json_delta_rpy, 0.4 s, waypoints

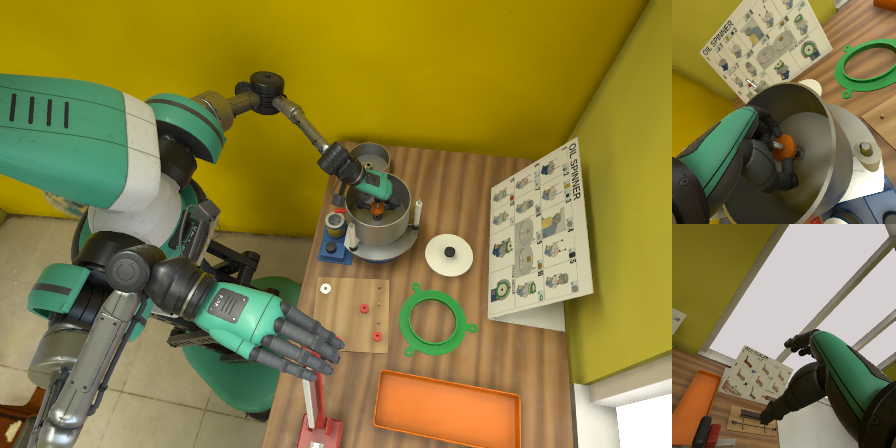R 452 -219 571, 49 -9 -87, 85 -15 50, 96, tips 15 -12 123, 21 106 124, 4 106 125, -13 107 122, -28 104 102. L 477 251 154, 0 0 -100, -99 -12 0, 20, tips 17 -22 106, 17 -70 108, 6 -45 64, -10 -41 58, -22 -42 52. Base. Camera 574 -343 1129, -18 47 -86, 97 21 -8

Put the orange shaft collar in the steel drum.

{"right": {"position": {"x": 0.1, "y": 0.1, "z": 0.0}}, "left": {"position": {"x": -0.6, "y": 0.1, "z": -23.8}, "grip": 0.05, "thumb": {"thumb_x": -0.2, "thumb_y": -2.4, "thumb_z": -1.1}, "index": {"index_x": 0.3, "index_y": 4.6, "index_z": -1.6}, "middle": {"middle_x": 0.0, "middle_y": -0.2, "middle_z": 0.7}, "ring": {"ring_x": -0.2, "ring_y": -0.2, "ring_z": -0.1}, "little": {"little_x": 0.6, "little_y": 0.8, "little_z": 0.7}}, "base": {"forward": 0.0, "left": 0.1, "turn_left": 0.0}}
